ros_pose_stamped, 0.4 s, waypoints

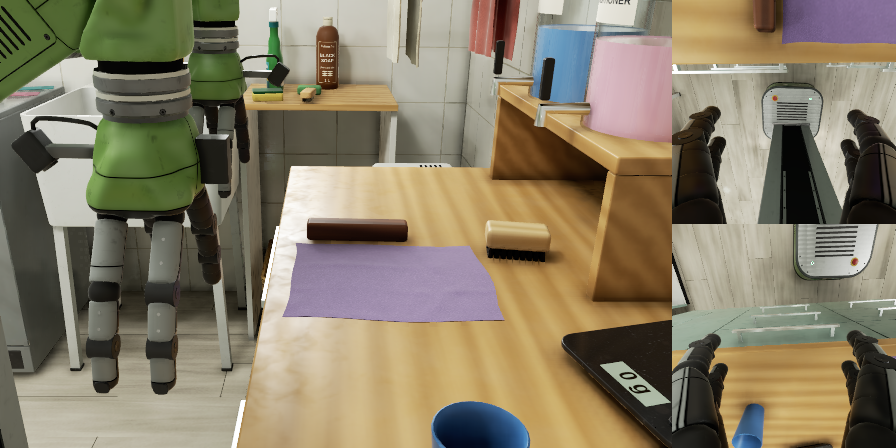R 345 -306 106, 0 0 -100, 0 100 0, 126, tips 18 -74 147, 18 74 147, -18 74 147, -18 -74 147. L 313 65 107, 0 0 -100, 0 -100 0, 126, tips 18 74 147, 18 -74 147, -18 -74 147, -18 74 147. Base. Camera 477 -707 338, -2 93 -37, 100 2 1
right_pose: {position: {x: 0.3445, y: -0.3065, z: 0.1062}, orientation: {x: 0.000, y: -1.000, z: -0.001, w: 0.001}}
right_gripper: {position: 0.1261}
right_thumb: {thumb_x: 0.0184, thumb_y: -0.0738, thumb_z: 0.1467}
right_index: {index_x: 0.0184, index_y: 0.0737, index_z: 0.1467}
right_middle: {middle_x: -0.0184, middle_y: 0.0737, middle_z: 0.1467}
right_ring: {ring_x: -0.0184, ring_y: -0.0736, ring_z: 0.1467}
left_pose: {position: {x: 0.3128, y: 0.0652, z: 0.1069}, orientation: {x: -1.000, y: 0.000, z: 0.002, w: 0.001}}
left_gripper: {position: 0.1261}
left_thumb: {thumb_x: 0.0184, thumb_y: 0.0740, thumb_z: 0.1466}
left_index: {index_x: 0.0184, index_y: -0.0741, index_z: 0.1465}
left_middle: {middle_x: -0.0184, middle_y: -0.0741, middle_z: 0.1465}
left_ring: {ring_x: -0.0184, ring_y: 0.0741, ring_z: 0.1465}
base: {forward: 0.0000, left: 0.0000, turn_left: 0.000}

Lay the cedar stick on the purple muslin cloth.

right_pose: {position: {x: 0.3467, y: -0.3023, z: 0.1079}, orientation: {x: 0.017, y: -1.000, z: 0.000, w: 0.001}}
right_gripper: {position: 0.1217}
right_thumb: {thumb_x: 0.0184, thumb_y: -0.0668, thumb_z: 0.1467}
right_index: {index_x: 0.0184, index_y: 0.0667, index_z: 0.1467}
right_middle: {middle_x: -0.0184, middle_y: 0.0667, middle_z: 0.1467}
right_ring: {ring_x: -0.0184, ring_y: -0.0667, ring_z: 0.1467}
left_pose: {position: {x: 0.3151, y: 0.0680, z: 0.1081}, orientation: {x: -1.000, y: 0.000, z: 0.001, w: 0.000}}
left_gripper: {position: 0.1219}
left_thumb: {thumb_x: 0.0184, thumb_y: 0.0670, thumb_z: 0.1466}
left_index: {index_x: 0.0184, index_y: -0.0671, index_z: 0.1465}
left_middle: {middle_x: -0.0184, middle_y: -0.0671, middle_z: 0.1465}
left_ring: {ring_x: -0.0184, ring_y: 0.0671, ring_z: 0.1465}
